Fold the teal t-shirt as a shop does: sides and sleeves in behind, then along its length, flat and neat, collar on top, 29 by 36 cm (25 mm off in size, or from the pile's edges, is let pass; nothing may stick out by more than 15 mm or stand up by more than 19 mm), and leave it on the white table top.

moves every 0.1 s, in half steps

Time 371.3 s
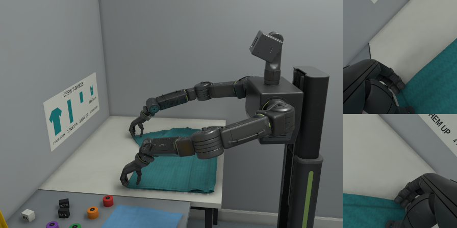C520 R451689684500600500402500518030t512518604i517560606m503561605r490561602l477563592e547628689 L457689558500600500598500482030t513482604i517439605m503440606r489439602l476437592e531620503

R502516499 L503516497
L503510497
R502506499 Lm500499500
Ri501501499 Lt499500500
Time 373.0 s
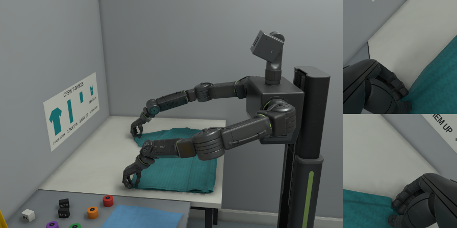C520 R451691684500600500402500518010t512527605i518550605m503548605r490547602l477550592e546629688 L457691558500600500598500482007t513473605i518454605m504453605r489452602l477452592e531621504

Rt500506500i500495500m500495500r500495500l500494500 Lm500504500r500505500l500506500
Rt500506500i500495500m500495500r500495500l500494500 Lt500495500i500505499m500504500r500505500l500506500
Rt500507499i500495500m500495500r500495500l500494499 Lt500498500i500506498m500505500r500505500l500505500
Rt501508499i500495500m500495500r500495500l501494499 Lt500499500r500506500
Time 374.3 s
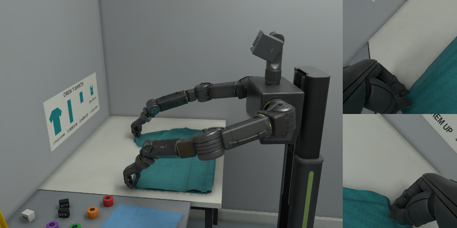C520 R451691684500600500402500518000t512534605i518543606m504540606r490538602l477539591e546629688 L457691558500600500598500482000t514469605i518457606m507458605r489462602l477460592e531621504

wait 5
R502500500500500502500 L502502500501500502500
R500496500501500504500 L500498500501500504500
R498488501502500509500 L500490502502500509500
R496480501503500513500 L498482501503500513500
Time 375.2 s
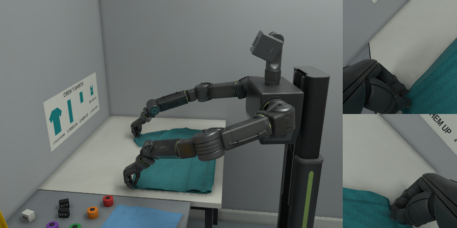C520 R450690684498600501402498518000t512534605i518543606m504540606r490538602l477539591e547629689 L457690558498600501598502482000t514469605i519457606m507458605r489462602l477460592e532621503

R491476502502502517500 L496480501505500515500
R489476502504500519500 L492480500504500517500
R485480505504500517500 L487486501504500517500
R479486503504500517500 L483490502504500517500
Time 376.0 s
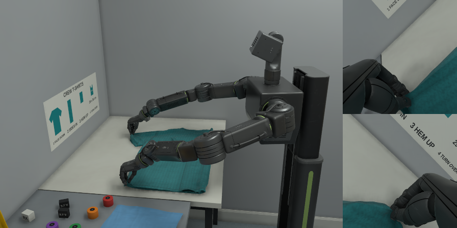C520 R443686686480598504404480518000t512535605i518543606m504540606r490538602l477539591e547630689 L451687559480598504596521482000t514469605i519457606m507457606r489462602l477460592e533623502

R465496510503500515500 L470496507503500515500
R467496510503500513500 L472498506503500513500
R471498508503500511500 L477498503503500511500
R480496506 L481498502
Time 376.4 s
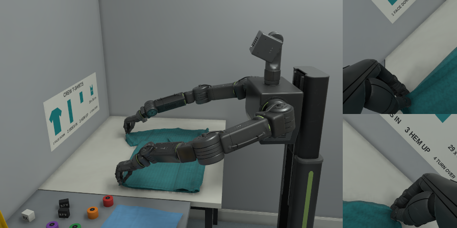C520 R437685688473596505405473517000t512535605i518543606m504540606r490538602l477539591e544631685 L446686560473596505594528483000t514469605i519457606m507457606r489462602l477460592e532625504

R489498503 L489498502501500504500
hold
R500498500501500502500 L500500500
hold
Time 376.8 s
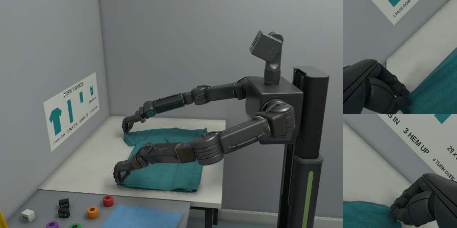C520 R435685688472596505406471517000t512535605i518543606m504540606r490538602l477539591e542632682 L444686560471596506594529483000t514469605i519457606m507457606r489462602l477460592e532626505

hold
hold
hold
R509492496
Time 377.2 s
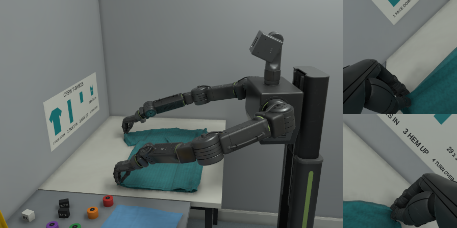C520 R435685688471595506406470517000t512535605i518543606m504540606r490538602l477539591e542632682 L444686560471596506594529483000t514469605i519457606m507457606r489462602l477460592e532626505

R515488495
R522480493
R529474491e523486532
R537466490e529478542 L502496499
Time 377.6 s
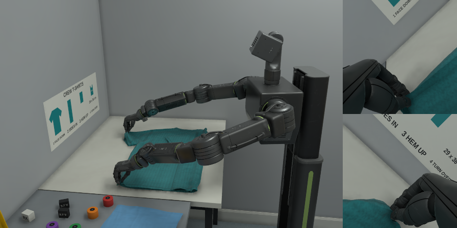C520 R438682688471595506406470517000t512535605i518543606m504540606r490538602l477539591e545631687 L444686560471596506594529483000t514469605i519457606m507457606r489462602l477460592e532626505

R544460490e536478546 L504496499
R548456489
R550456489 L504496499
R550456489
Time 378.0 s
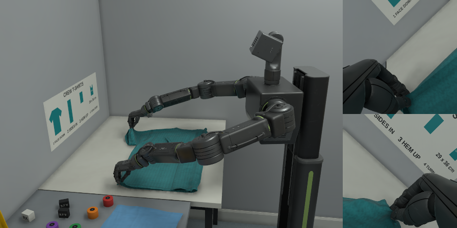C520 R445676686471595506406470517000t512535605i518543606m504540606r490538602l477539591e552627695 L444686560471596506594529483000t514469605i519457606m507457606r489462602l477460592e532626505

R550456489 L505496497
R550454489 L505494497500500502500
R550454489500500502500 L507492498
R550454489 L509490498501500502500
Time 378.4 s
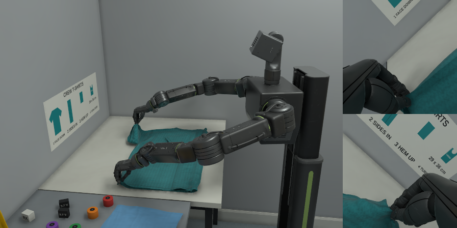C520 R451670685470595506406470517000t512535605i518543606m504540606r490538602l477539591e558624701 L444685560471595505594530483000t514469605i519457606m507457606r489462602l477460592e532626505

R550454489 L509490496501500502500
R548454489500500502500 L511488497501500502500
R547456491 L512488495501500504500
R549458491500500502500 L514486495
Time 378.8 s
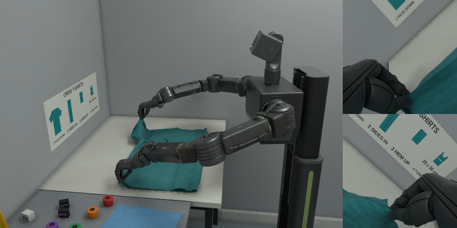C520 R459663684469595506407468517000t512535605i518543606m504540606r490538602l477539591e565622706 L446684560469595506593531483000t514469605i519457606m507457606r489462602l477460592e533625503

R552458490 L516486494
R552458488501500502500 L518484494501500502500
R554458488501500502500 L523482491501500504500
R556460489501500502500 L529482491501500506500
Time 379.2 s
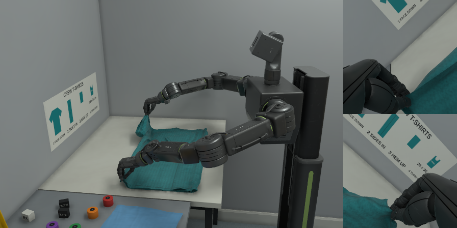C520 R468655683467594506407467517000t512535605i518543606m504540606r490538602l477539591e571619709 L449681559467594506593533483000t514469605i519457606m507457606r489462602l477460592e534625500

R558462489499500504500 L533482490
R558466489 L536482488501500506500
R558472489501500504500 L537484490502500507500e515498473
R557484487 L537490490502500507500
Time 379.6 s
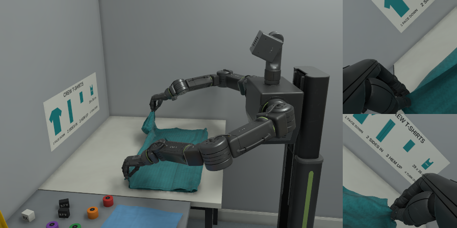C520 R477650681465594506408465517000t511537604i518542606m504540606r490538602l477539591e579617712 L454679558464593507591537483000t514468605i519457606m507457606r489462602l477460592e537625495

R557496487501500504500 L535496490502500507500
R556510489t506530482 L533502491502500507500
R556520489501500504500 L531506491502500509500
R552526488 L530510493
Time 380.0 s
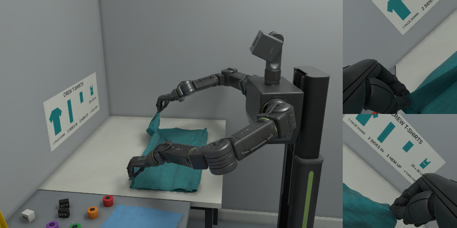C520 R485652680463593507409463517000t511540604i518543606m504538605r490538602l477539591e586615714 L458679557461592508590540483000t514468605i519457606m507457606r489462602l477460592e540626491

R546530488 L526510494502500507500
R535528490500500502500 L520510494
R527524492 L515510497501500504500
R518514494
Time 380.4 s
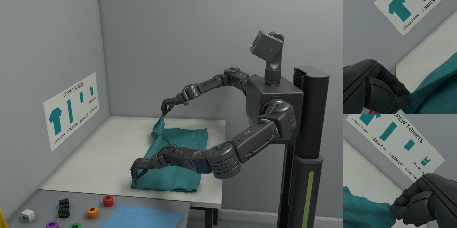C520 R491656679462592507409461517000t511540604i518543606m504539605r490538602l477539591e590615715 L462681556458590508589543484000t514468605i519457606m507457606r489462602l477460592e542629489

L507504498
hold
R502500499
hold
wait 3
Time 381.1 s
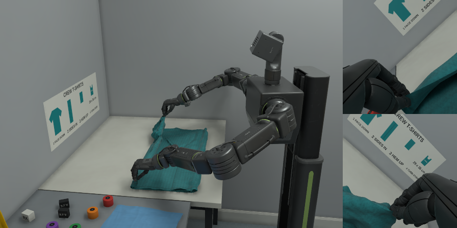C520 R492657679462592507409462517000t511540604i518543606m504539605r490538602l477539591e591615715 L462681556457590508589543484000t514468605i519457606m507457606r489462602l477460592e542629488

R509500498501500502500 L502498499
R515502497 L504500499501500502500
R524506495 L507500498
R530508493500500502500 L509502496
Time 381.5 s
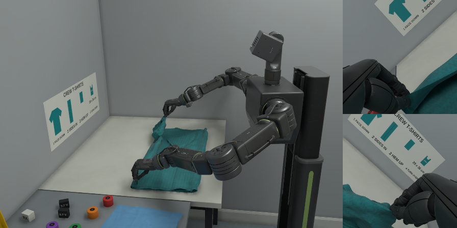C520 R494658678461592507410461517000t511540604i518543606m504539605r490538602l477539591e592615716 L463681556457590508588544484000t514468605i519457606m507457606r489462602l477460592e543630488

R537512490501500504500 L509502496501500504500
R544516488 L511504497
R546520488501500504500 L511506497501500504500
R546522488501500504500 L512506495
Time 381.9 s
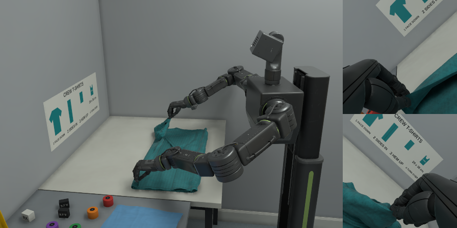C520 R500661677459591508411458517000t511540604i518543606m504539605r490538602l477539591e597613716 L464682556455589509587546484000t514468605i519457606m507457606r489462602l477460592e544631487

R544526490501500504500 L511504497501500504500
R542526489501500504500 L511504497
R539530491501500504500 L509506496501500504500
R539532491501500504500 L509506496
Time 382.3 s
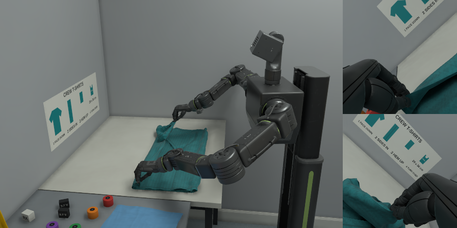C520 R506665676457590508412456516000t511540604i518543606m504539605r490538602l477539591e600612716 L465683555453588509587548484000t514468605i519457606m507457606r489462602l477460592e545632486

R537536492501500504500 L509506498501500504500
R535538492501500504500 L509506498
R532540493501500506500 L509506498
R533542491 L507506498500500502500e500500500
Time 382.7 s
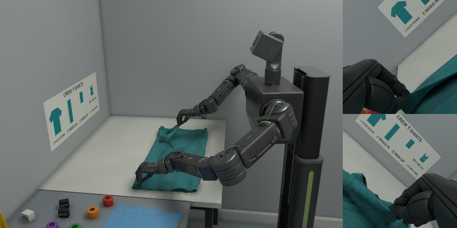C520 R511671675455589509413454516000t511540603i518542606m504539605r490538602l477539591e601613716 L466684555452587509586549484000t514468605i519457606m507457606r489462602l477460592e546634486

R530542493501500504500 L507506498501500504500
R529542492501500504500 L507506498
R524540493 L507508498501500504500
R522536495 L507506498
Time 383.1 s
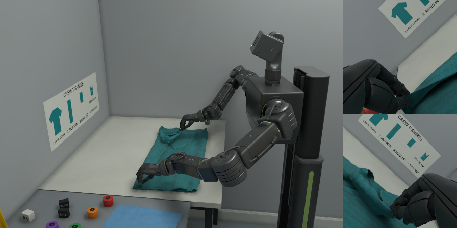C520 R516678674452587509414451516000t511541603i518543606m504539605r490538602l477539591e601614716 L467685555450586509585551484000t514468605i519457606m507457606r489462602l477460592e546634486

R517528496500500502500
R513522497 L504504499
L504502499500500502500
hold
